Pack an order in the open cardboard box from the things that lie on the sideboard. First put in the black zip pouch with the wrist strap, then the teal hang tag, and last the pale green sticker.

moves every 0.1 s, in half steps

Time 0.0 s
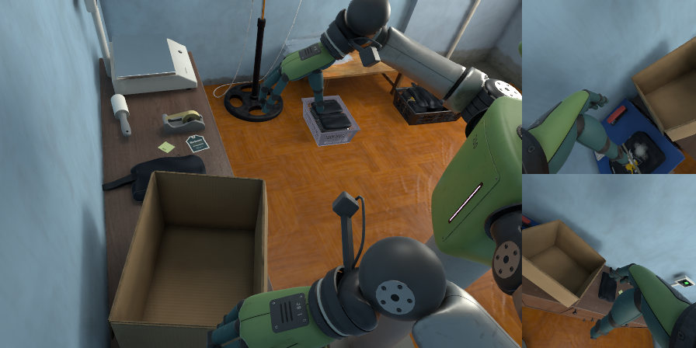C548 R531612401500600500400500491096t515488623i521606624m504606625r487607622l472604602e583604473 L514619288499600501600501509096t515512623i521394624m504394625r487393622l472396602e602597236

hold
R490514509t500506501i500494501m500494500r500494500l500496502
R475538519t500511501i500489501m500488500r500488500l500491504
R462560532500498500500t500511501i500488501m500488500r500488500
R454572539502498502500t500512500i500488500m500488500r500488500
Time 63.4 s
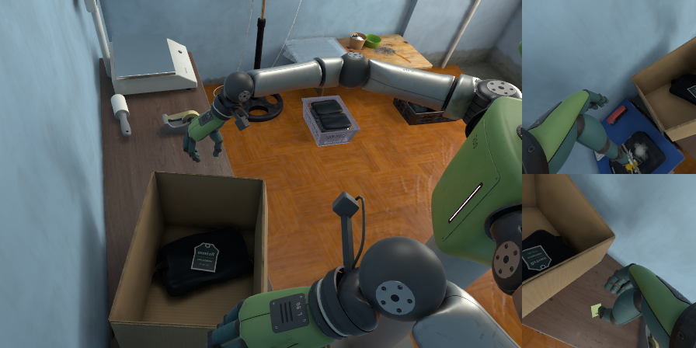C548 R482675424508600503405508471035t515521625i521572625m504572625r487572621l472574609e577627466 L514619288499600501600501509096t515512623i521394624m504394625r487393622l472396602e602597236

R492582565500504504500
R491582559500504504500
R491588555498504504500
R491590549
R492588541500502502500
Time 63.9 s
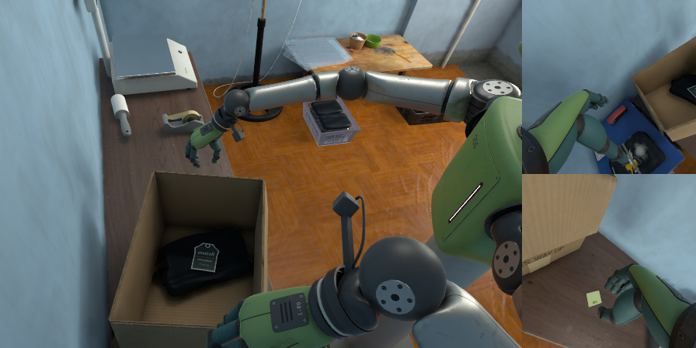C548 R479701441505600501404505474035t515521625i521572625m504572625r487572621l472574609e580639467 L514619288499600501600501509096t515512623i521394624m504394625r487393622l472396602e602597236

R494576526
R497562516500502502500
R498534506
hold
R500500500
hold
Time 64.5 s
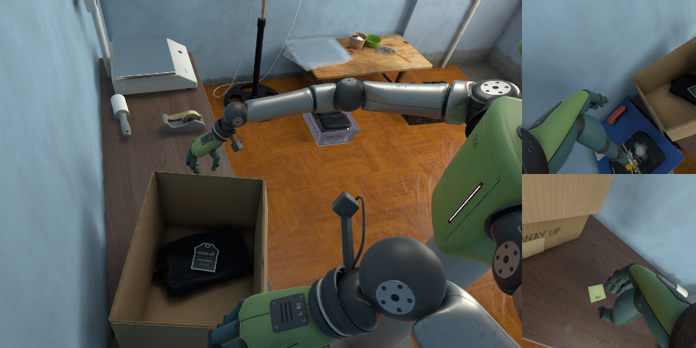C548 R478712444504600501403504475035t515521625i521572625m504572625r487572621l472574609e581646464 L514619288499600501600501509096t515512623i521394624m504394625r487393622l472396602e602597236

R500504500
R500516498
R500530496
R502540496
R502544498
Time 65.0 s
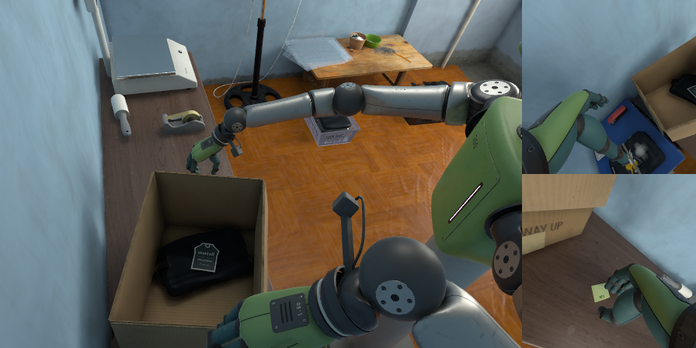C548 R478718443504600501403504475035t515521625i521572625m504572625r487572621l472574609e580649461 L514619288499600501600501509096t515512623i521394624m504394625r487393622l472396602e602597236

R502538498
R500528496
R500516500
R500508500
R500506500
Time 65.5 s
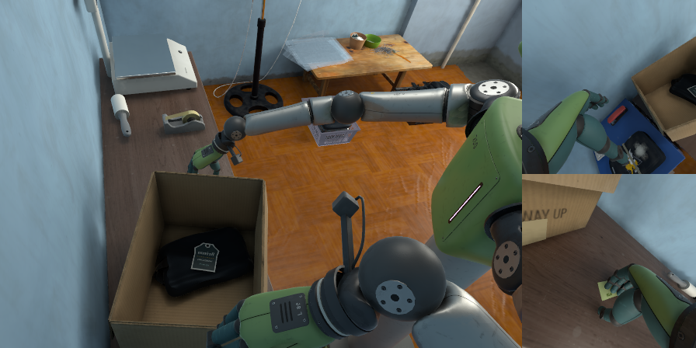C548 R478725443504600501403504475035t515521625i521572625m504572625r487572621l472574609e580652457 L514619288499600501600501509096t515512623i521394624m504394625r487393622l472396602e602597236

R500506500
R500506500
hold
hold
R504506502i500502501
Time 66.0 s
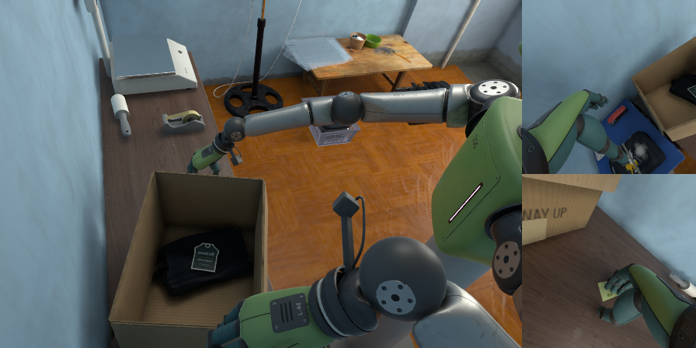C548 R478725443503600501403504475034t515521625i521570625m504571625r487572621l472574609e580653456 L514619288499600501600501509096t515512623i521394624m504394625r487393622l472396602e602597236

R512506505
R525506509500498498500
R539508514500496498500
R551508519
R559508521502498498500
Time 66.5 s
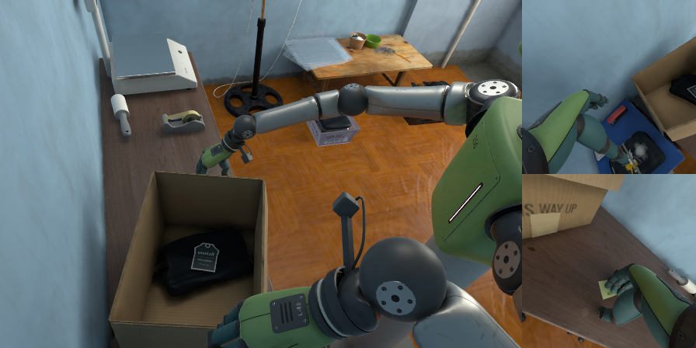C548 R486725446503600501404503473036t515521625i521574626m504571625r487572621l472574609e586654468 L514619288499600501600501509096t515512623i521394624m504394625r487393622l472396602e602597236

R563508522502496496500
R563508522500496496500i499498499
R561508521i499497499
R551508517500498496500
R539506514i500498500
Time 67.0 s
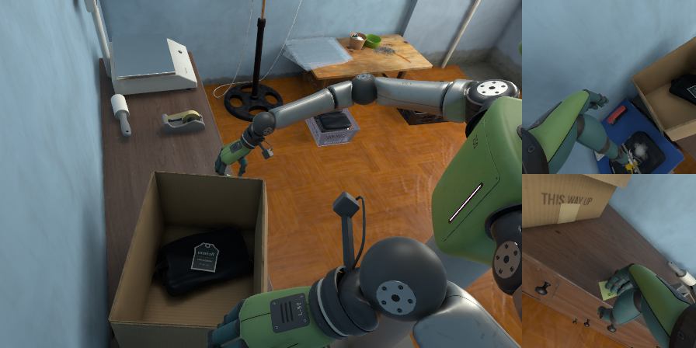C548 R501725451504600501404504471035t515521625i520572625m504571625r487572621l472574609e598654483 L514619288499600501600501509096t515512623i521394624m504394625r487393622l472396602e602597236

R523506509500498498500
hold
hold
Ri501499500
R506506502
R510506503502500498500
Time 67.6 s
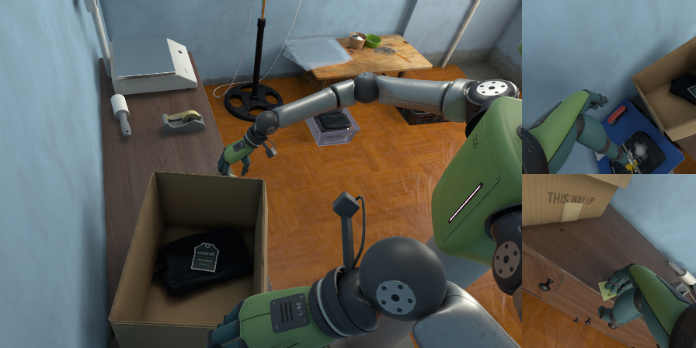C548 R503725451504600501405504470035t515521625i521571625m504571625r487572621l472574609e601654485 L514619288499600501600501509096t515512623i521394624m504394625r487393622l472396602e602597236

R514506503
R514506503
R512506503
R510504503500500502500
R508502504498500506500i500499501
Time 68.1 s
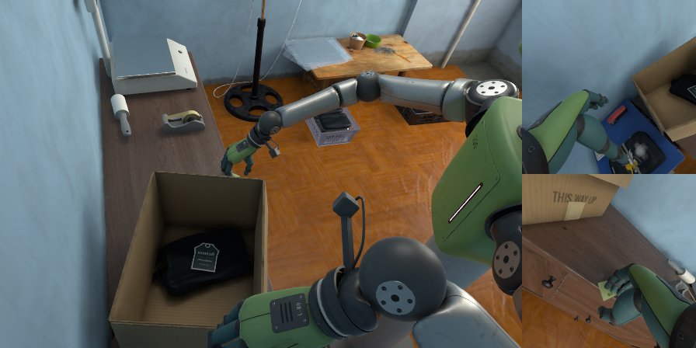C548 R505725452503600501405503470035t515521625i521571625m504572625r487572621l472574609e603654488 L514619288499600501600501509096t515512623i521394624m504394625r487393622l472396602e602597236

R506504504493500516500
R506508504490500529500
R510510503490500533500i500501500
R510512501490500533500
R508512500490500533500
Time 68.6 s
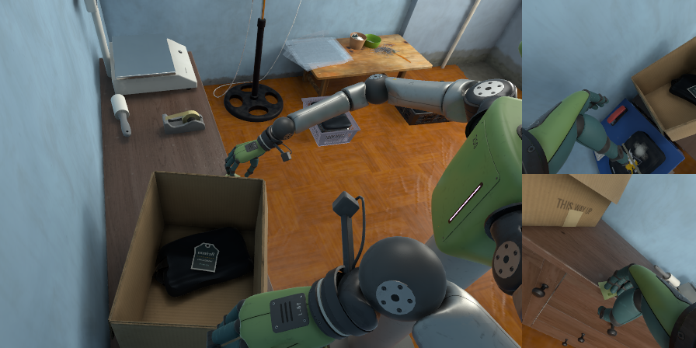C548 R506726453479597494407478471035t515521625i521571626m504572625r487572621l472574609e614659492 L514619288499600501600501509096t515512623i521394624m504394625r487393622l472396602e602597236

R508512500490500533500
R506512500488500533500i500500499
R506512502488500535500
R506512502490500535500
R506512500490500531500
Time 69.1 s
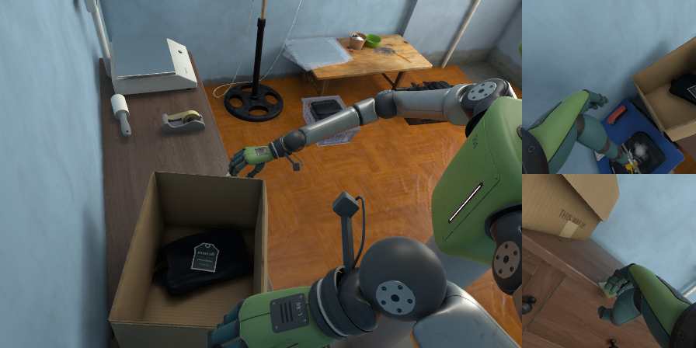C548 R507728453449585485419447475035t515521625i521571625m504572625r487572621l472574609e626672490 L514619288499600501600501509096t515512623i521394624m504394625r487393622l472396602e602597236

R504508500493500518500
hold
Rm501499500
R498500500500500500500
hold
Rt500503500i500499501m500497500r500498500l500498500
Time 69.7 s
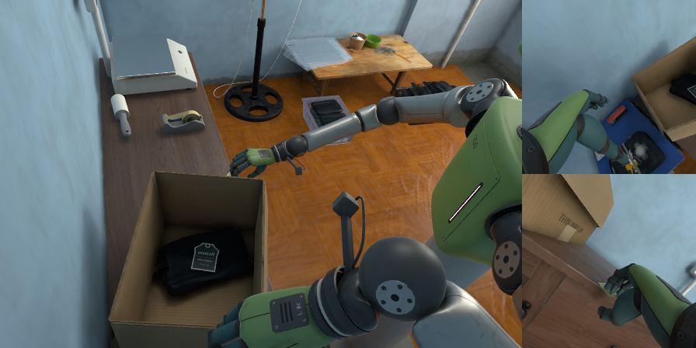C548 R507729453442580482424440476035t515521625i521571625m505572625r487572621l472574609e628676488 L514619288499600501600501509096t515512623i521394624m504394625r487393622l472396602e602597236

R498500500500500502500t500506500i500497501m500495500r500496500l500495500
R496500498i500496500r500496500
R494498498500500502500t500505500i500494500m500494500r500496500l500495500
R494498498t500505500i500494500m500495500r500496500l500495500
R494498498t500505500i500495500m499495500r500496500l500495500
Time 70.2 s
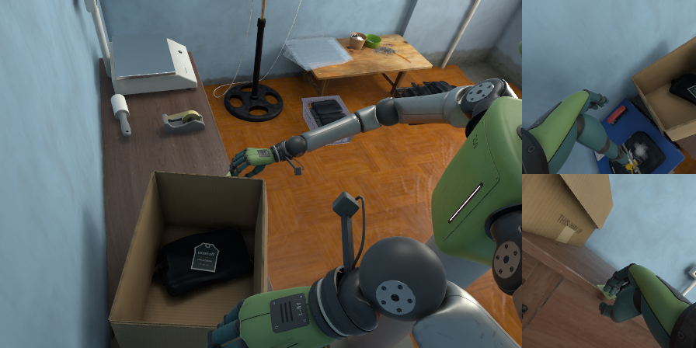C548 R505728452441579482425438476022t515529625i521566626m505566626r488567621l472568609e628676487 L514619288499600501600501509096t515512623i521394624m504394625r487393622l472396602e602597236

R494500498t500504500i500494500m499494500r500496500l500495500
R494500498t500505500i500494500m500495500r500496500l500494500
R494500498t500505500i500494500m500494500r500496500l500494500
R494500498t500505500i500493500m500494500r500496500l500494500
R496502498t500505500i500493500m500494500r500496500l500494500
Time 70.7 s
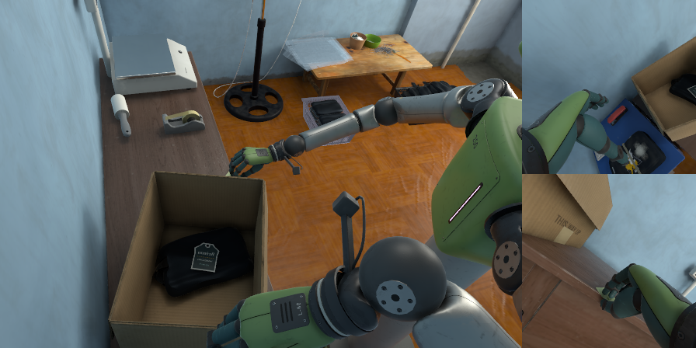C548 R504727452441578482425438476007t515536625i521557626m504558626r488560621l472558609e626676487 L514619288499600501600501509096t515512623i521394624m504394625r487393622l472396602e602597236

R496502498t500505500i500493500m500494500r500495500l500494500
Rt500506499i500492498m500494499r500495500l501494500
Rt500507499i500491497m500493499r500495500l501494500
Ri499495498m500498499r500495500
R502508500t500507498i499493498m500498499r500492500
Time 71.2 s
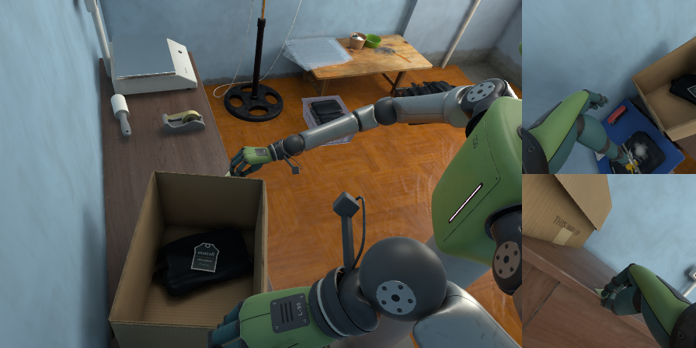C548 R503726452440578482425438476001t515538626i522554626m504555626r487553622l473550610e626675487 L514619288499600501600501509096t515512623i521394624m504394625r487393622l472396602e602597236

R504508500t501510497i499492498m500497498
R504506502
R506506502
R508506502
R510504501
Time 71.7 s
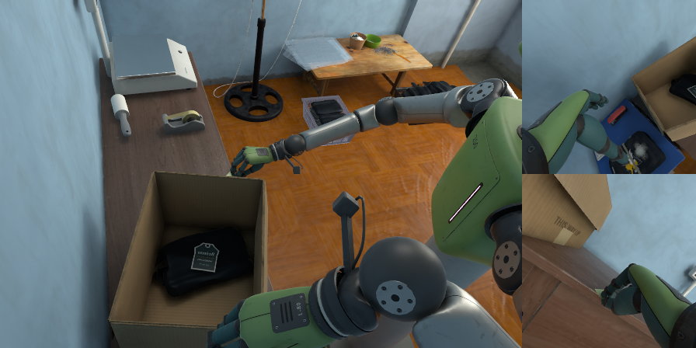C548 R504726452441578482425438476000t515540625i522551626m504556626r487547621l473549610e627676487 L514619288499600501600501509096t515512623i521394624m504394625r487393622l472396602e602597236

R514494503
R516480505500500498500
R510454505502500492500
R498434500505500484500t501508497m500497499
R478426493507500478500
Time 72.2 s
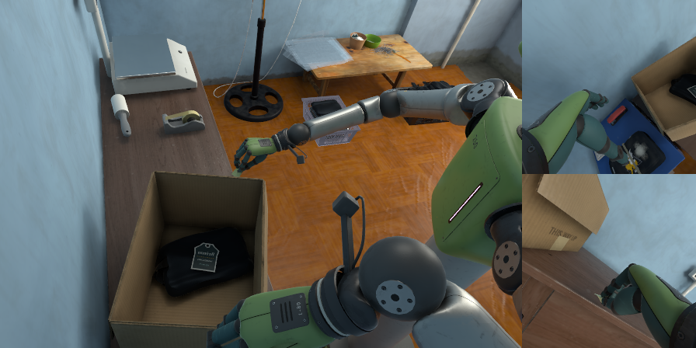C548 R506715452447584484420445475000t515540625i522551626m504552625r487547621l473549609e629671492 L514619288499600501600501509096t515512623i521394624m504394625r487393622l472396602e602597236

R461430488508500471500
R445436487510500469500
R435446482510500469500i499495498
R431450480510500469500
R431452480510500471500
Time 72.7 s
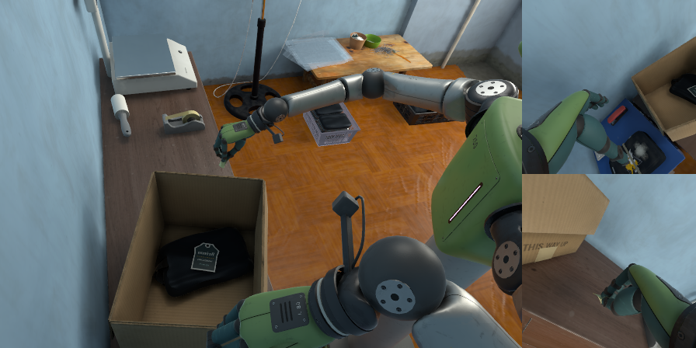C548 R491700448474596492408472471000t514540624i521550625m504552625r487547621l473549609e607653491 L514619288499600500600501509096t515512623i521394624m504394625r487393622l472396602e602596236

R437456482508500473500
R447464485507500478500
R469480492505500488500
hold
R500500502
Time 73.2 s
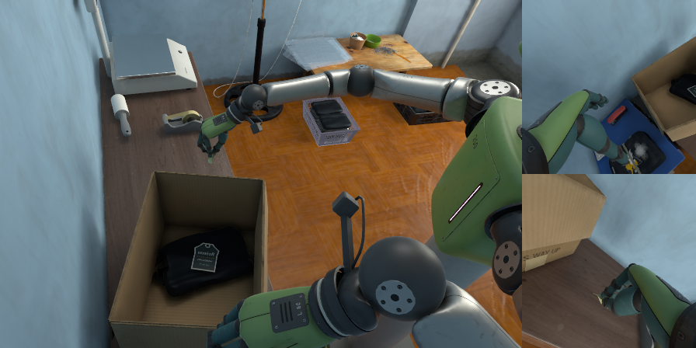C548 R483694446487599496406486470000t514540624i521550625m504552625r487547621l473549609e592645481 L514619288499600501600501509096t515512623i521394624m504394625r487393622l472396602e602596236

hold
R500496496
R501474478500500498500
R501448456502500494500
R503428440504498492500
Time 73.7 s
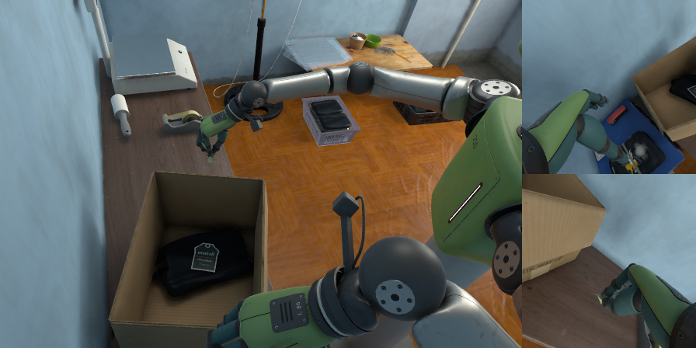C548 R483687439489599497405489470000t514540624i521550625m504552625r487547621l473549609e590642480 L514619288499600501600501509096t515512623i521394624m504394625r487393622l472396602e602597236

R502422432504498492500
R504420428504498492500e466450472
R504424426503498490500
R504426424505498488500
R505430420505498488500
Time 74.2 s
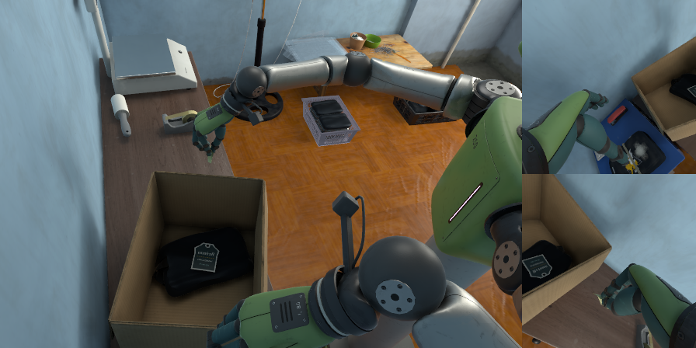C548 R484666419499600501405499468000t514540624i521550625m504552625r487547621l473549609e581630471 L514619288499600501600501509096t515512623i521394624m504394625r487393622l472396602e602596236

R507434415505498488500
R509442413505496488500
R511460405507496486500e466458424
R512486403509496481500e469466416
R517522409509496481500
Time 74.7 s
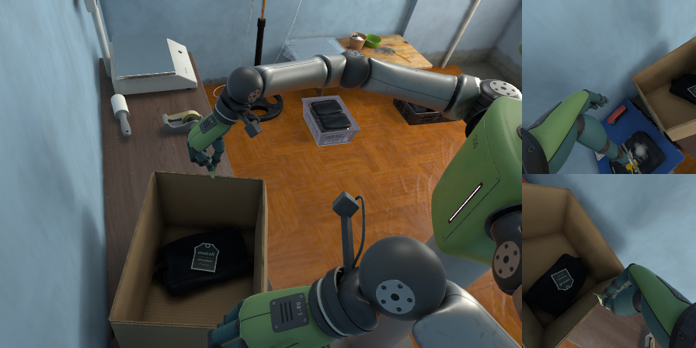C548 R488656394513599508408515465000t514540624i521550625m504552625r487547621l473549609e571619452 L514619288499600501600501509096t515512623i521394624m504394625r487393622l472396602e602596236

R518558425509498481500
R517582445507500484500e489520441
R516594457507500486500e493520452
R514600471507500486500e495532456
R513604477505500486500e497546454
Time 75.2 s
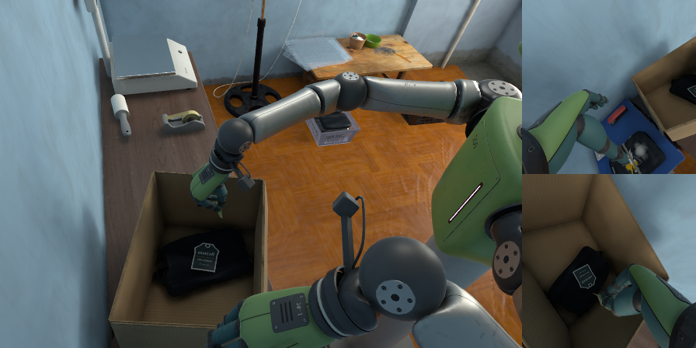C548 R493680382528595514411532466000t514541624i521550625m504552625r487547621l473549609e568625435 L514619288499600501600501509096t515512623i521394624m504394625r487393622l472396602e602596236

R509604483503500488500e502550458
R507606490503500490500e503550456
R506604494504502492500
R504596496
R502576498500500498500
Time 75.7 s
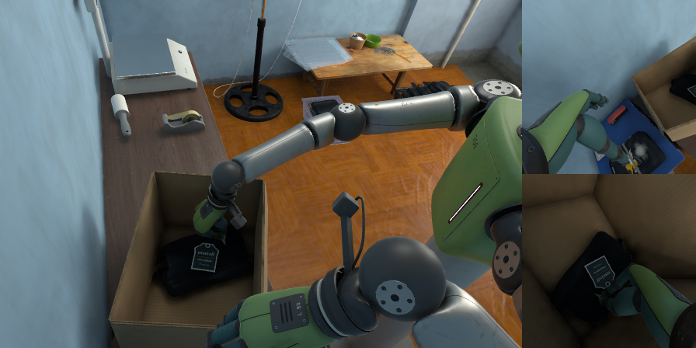C548 R495708379536592516414540468000t514541624i521550625m504552625r487547621l473549609e570638423 L514619288499600501600501509096t515512623i521394624m504394625r487393622l472396602e602596236

R502556500
R502530500
hold
hold
R498500500
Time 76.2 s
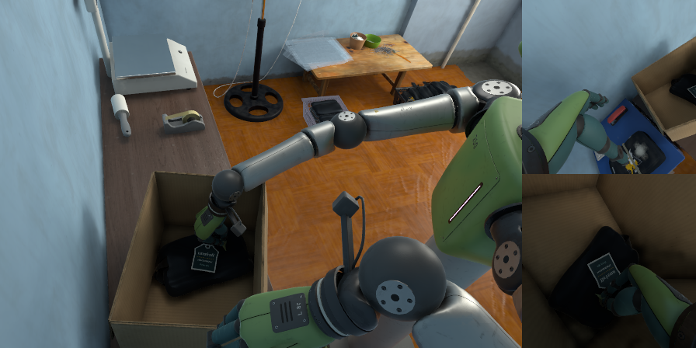C548 R495713379536592516414540467000t514541624i521550625m504552625r487547621l473549609e571642420 L514619288499600501600501509096t515512623i521394624m504394625r487393622l472396602e602597236

hold
Rt502506498i500498499m500501500r500502501l499502500
R500498500t501491501i500512502m500514502r499513503l496513503
Rt501471502i500534503m500528502r498531503l498528503
R500496500t502465501i500537501m500537500r497544500l500539498
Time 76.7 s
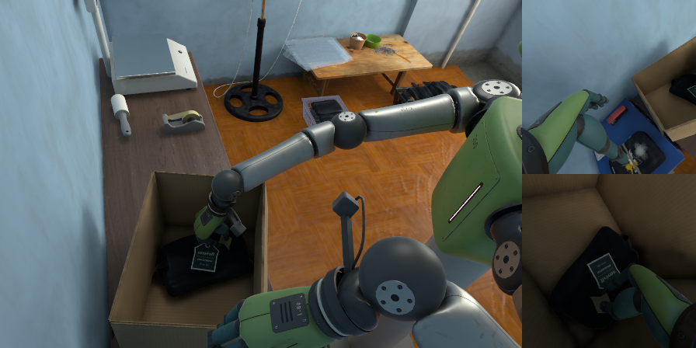C548 R495713379536592516414540468029t515525626i521567629m504571627r486567625l469569613e571642419 L514619288499600501600501509096t515512623i521394624m504394625r487393622l472396602e602597236

R500490500t500470499i500530499r500532498l503528496
R500470500i500512497r502516497l502516496
R500446500500500504500i500509497r503505498l502507498
R504420500498500508500l501504499
R508404504497500510500
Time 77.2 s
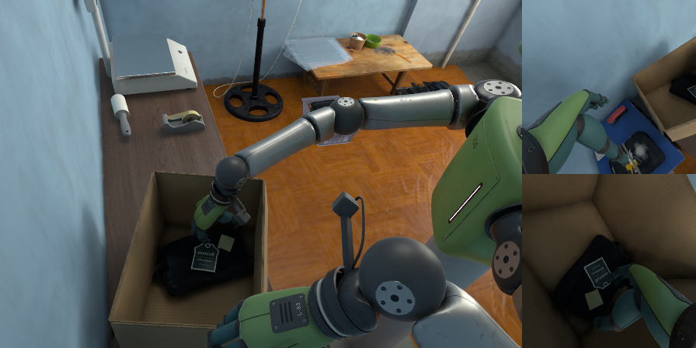C548 R495699379532593516413536467074t515502624i521591625m504592625r488592622l472593608e569637427 L514619288499600501600501509096t515512623i521394624m504394625r487393622l472396602e602597236

R514396505497498512500
R522394505495498512500
R530398506493500512500e506452572
R535398510493500514500e510450572
R541404512493500514500e516456567
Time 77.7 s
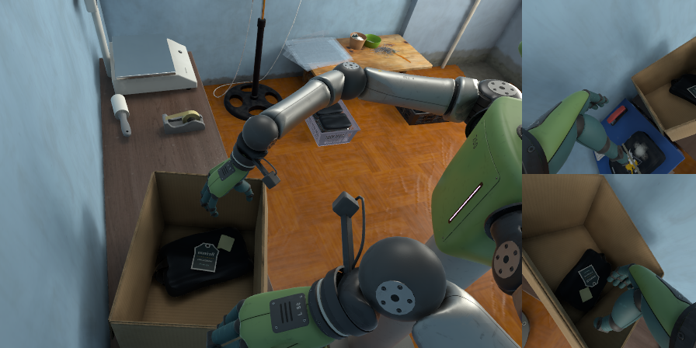C548 R501673381520597512409523465075t515502624i521592625m504592625r488593622l473593608e570625448 L514619288499600501600501509096t515512623i521394624m504394625r487393622l472396602e602597236

R547406513493500514500
R551408515493500514500
R557410517493500512500
R561414517491500513500
R557422519491500513500
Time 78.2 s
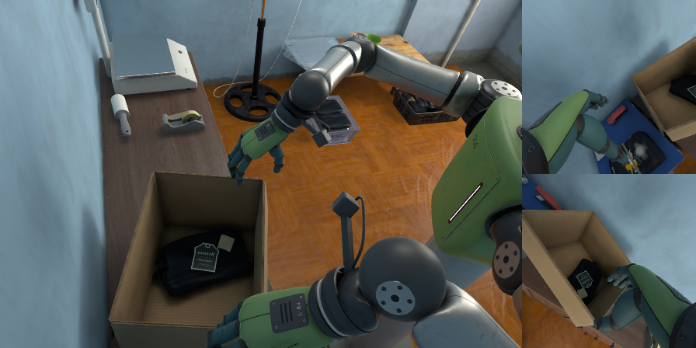C548 R518646385504600503407505464075t515502624i521592625m504592625r488593622l473594608e577615465 L514619288499600501600501509096t515512623i521394624m504394625r487393622l472396602e602597236

R551436517492500508500e524470543
R539454512496500506500
R518478505498500502500
hold
hold
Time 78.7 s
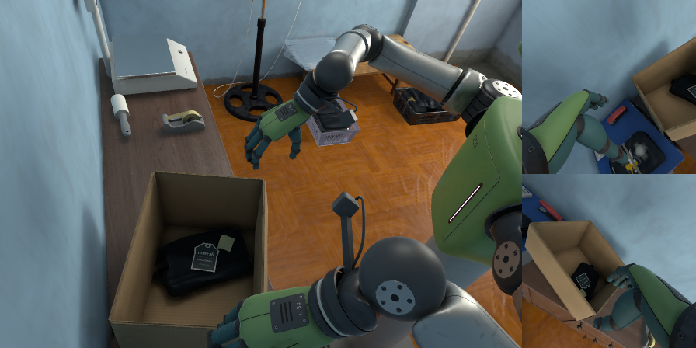C548 R524638388500600501406500465075t515502624i521592625m504592625r488593622l473594608e581611472 L514619288499600501600501509096t515512623i521394624m504394625r487393622l472396602e602597236

R500502498
hold
hold
hold
hold
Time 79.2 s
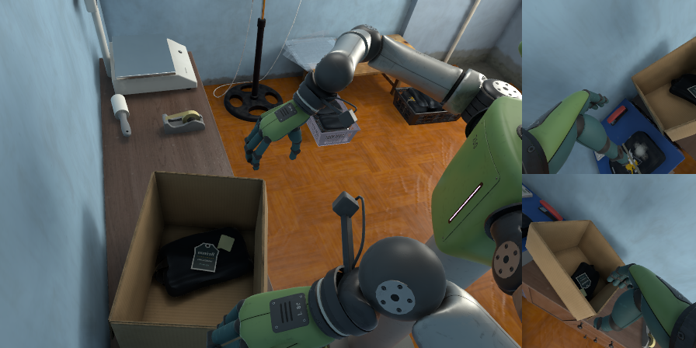C548 R524638387500600501406500465075t515502624i521592625m504592625r488593622l473594608e581611471 L514619288499600501600501509096t515512623i521394624m504394625r487393622l472396602e602597236

hold
hold
hold
hold
hold
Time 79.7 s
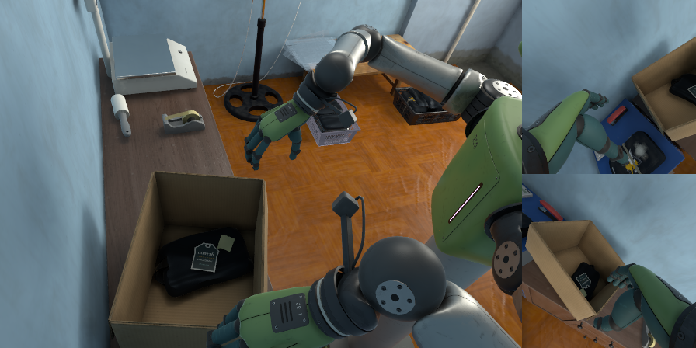C548 R524638387500600501407500465075t515502624i521592625m504592625r488593622l473594608e581611471 L514619288499600501600501509096t515512623i521394624m504394625r487393622l472396602e602597236

done
